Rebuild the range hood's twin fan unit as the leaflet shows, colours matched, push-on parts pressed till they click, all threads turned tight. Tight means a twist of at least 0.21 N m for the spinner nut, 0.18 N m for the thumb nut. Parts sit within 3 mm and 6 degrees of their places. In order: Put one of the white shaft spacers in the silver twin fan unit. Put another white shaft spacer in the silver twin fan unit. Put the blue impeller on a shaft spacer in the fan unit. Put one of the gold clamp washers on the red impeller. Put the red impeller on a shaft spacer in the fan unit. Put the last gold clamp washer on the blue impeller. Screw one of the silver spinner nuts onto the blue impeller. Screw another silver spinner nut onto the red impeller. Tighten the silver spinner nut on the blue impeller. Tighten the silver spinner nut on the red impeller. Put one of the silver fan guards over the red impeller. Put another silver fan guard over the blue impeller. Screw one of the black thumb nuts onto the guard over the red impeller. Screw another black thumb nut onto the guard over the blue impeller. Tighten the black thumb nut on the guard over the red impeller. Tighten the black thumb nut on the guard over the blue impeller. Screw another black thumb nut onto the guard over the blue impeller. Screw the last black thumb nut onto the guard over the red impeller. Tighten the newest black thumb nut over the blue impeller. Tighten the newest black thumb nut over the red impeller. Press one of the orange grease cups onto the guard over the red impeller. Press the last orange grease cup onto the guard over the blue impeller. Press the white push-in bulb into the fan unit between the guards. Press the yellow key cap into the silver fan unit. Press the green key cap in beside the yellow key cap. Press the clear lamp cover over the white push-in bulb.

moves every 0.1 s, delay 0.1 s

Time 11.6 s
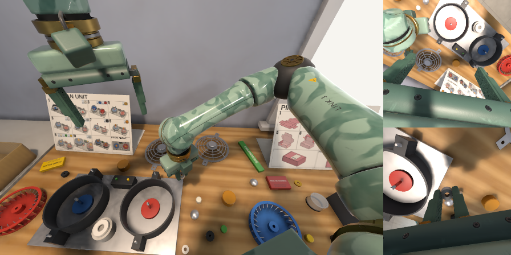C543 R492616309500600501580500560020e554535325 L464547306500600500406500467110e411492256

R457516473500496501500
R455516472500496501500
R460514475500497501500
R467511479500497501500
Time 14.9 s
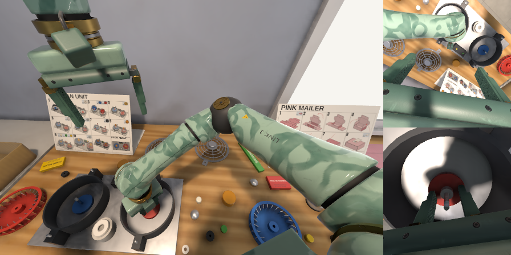C543 R465639293500600500575500566041e525553317 L464548306500600500406500467110e411492256

R499473500 L494527514500495500500
R499470499 L491537519501494500500
R500475499 L491537520501494500500
R501481500 L492533517501494500500
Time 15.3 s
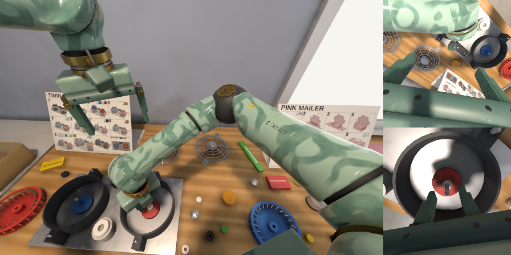C543 R465628293499600500575500566041e526544318 L461562313500600500409500460110e409499262

R506478502500501500500 L495523512501496500500
R514471504500503500500 L497515507501497500500
R529473509500507500500 L499506503
R544481514500510500500
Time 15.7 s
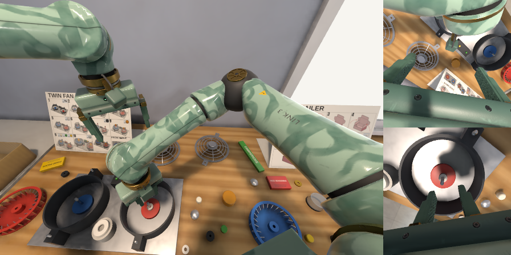C543 R469619294499600501577501564041e530538320 L459569317500600501410501455110e409503264

R554488517499512500500
R558492518499513499500
R559493518500513499500e560492505
R558493518500513499500
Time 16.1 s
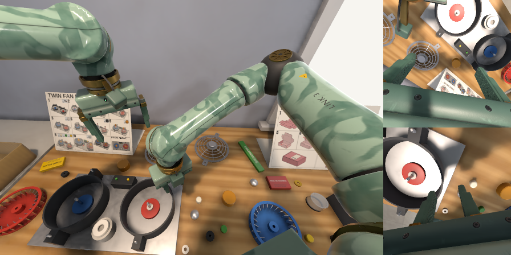C543 R494613303498600501588501548041e558530325 L459569317500600501411501455110e409504264

R558494518499513499500
R558494519499513499500
R559493519500513499500
R558493519500513499500
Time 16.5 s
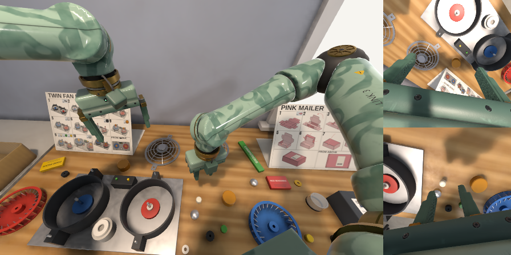C543 R519610311498600501595501530041e586528320 L459569317500600501411501455110e409504264

R557493519500513499500
R554496518500512499500
R544504514500510499500e542515472 L500500500
R533513510500507499500e530521479
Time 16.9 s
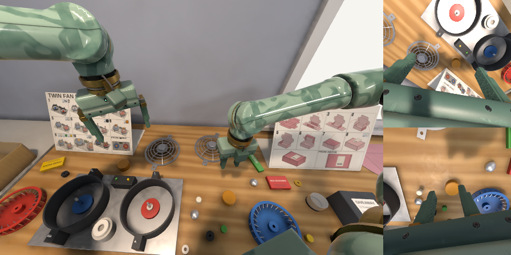C543 R539609318498600501599501515041e605530310 L459569317500600501411501455110e409504264

R519516505500504499500e513517490
R508514502e502510498
R502508500
hold
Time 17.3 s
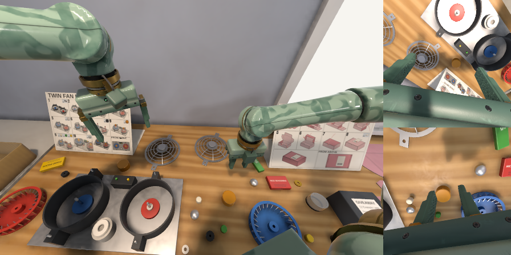C543 R546614320499600501600501510041e614536305 L459569317500600501411501455110e409504264

hold
hold
B494496500
B484490500
B474485500
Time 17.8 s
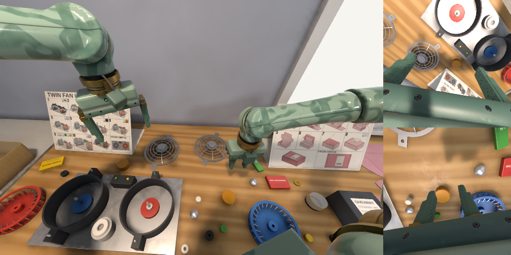C543 R547615319500600501600500510041e615537304 L459569317501600501410501455110e410503264

B467481499
B465479499
B468481500
B475485500
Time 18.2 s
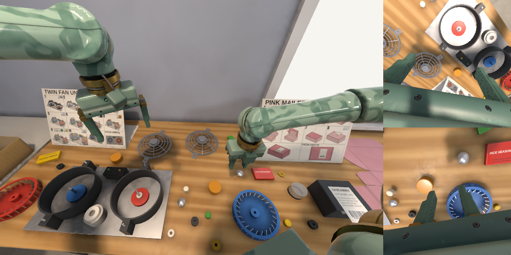C542 R546615320499600501600501510041e613537305 L459569317500600501411501455110e408504265

B485491500
hold
hold
hold
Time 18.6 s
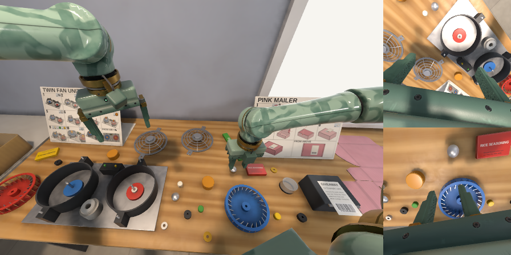C542 R546615320499600501600501510041e613537305 L459569317500600501411501455110e409504265

hold
R501500499
hold
hold
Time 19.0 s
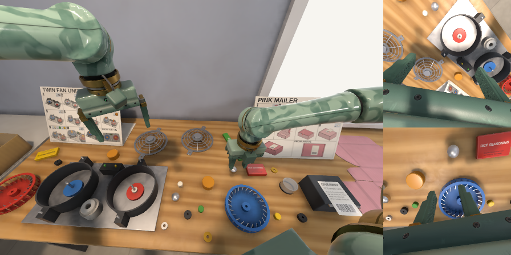C543 R546615320499600501600501510041e613537305 L459569317500600501411501455110e409504264

hold
hold
L502506496500506500460
L505514492500513500460
